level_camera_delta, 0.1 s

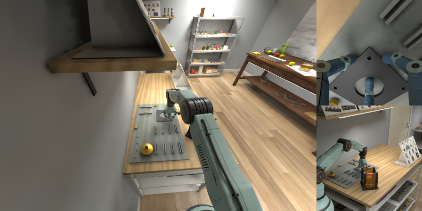R 97 687 619, 1 100 0, -96 1 -29, 54, tips 0 -35 147, 31 18 146, -30 18 147. Base. Head -5 41. Camera 712, 0 66 75, 100 0 0

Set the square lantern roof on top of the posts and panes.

R500500500500500500475t500508498i489494497m511494497 B500500500
